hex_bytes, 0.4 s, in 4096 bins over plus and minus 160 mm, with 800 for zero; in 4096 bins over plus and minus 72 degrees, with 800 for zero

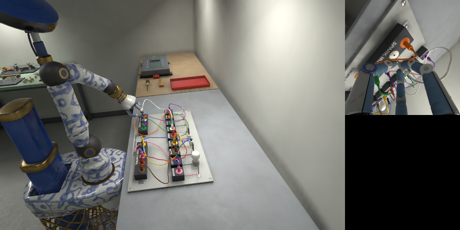R -224 605 1043, 56 80 20, 74 -60 29, 14, tips 0 -23 146, 10 -1 143, -12 1 145. Base. Camera 702, -4 52 85, 100 7 0

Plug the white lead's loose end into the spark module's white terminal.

8007F880C800800800ED7800800800800800800800800800800800800
